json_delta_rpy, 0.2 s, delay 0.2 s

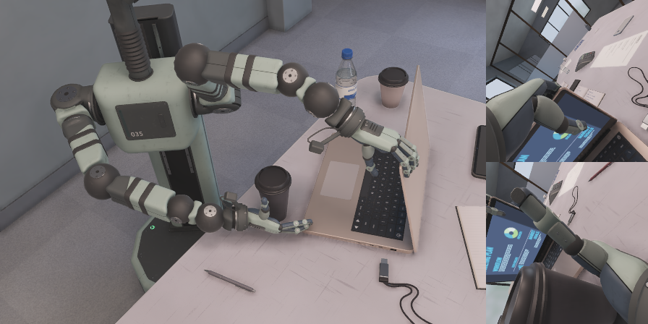R 403 387 70, -60 79 15, 65 58 -49, 81, tips 102 1 27, 19 96 101, 3 98 104, -11 98 100. L 477 585 233, 16 31 -94, -42 -84 -34, 54, tips 13 -6 105, 18 -72 105, 4 -74 106, -10 -83 102. Camera 1186 380 956, -72 -9 -68, -2 99 -11

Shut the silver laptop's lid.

{"right": {"ring": {"ring_x": 0.1, "ring_y": -1.0, "ring_z": 0.6}}, "left": {"position": {"x": -11.6, "y": -31.6, "z": -13.9}, "rotation": {"roll": -6.6, "pitch": 3.3, "yaw": -0.2}, "grip": 0.66, "ring": {"ring_x": 0.0, "ring_y": 1.9, "ring_z": 0.0}}}
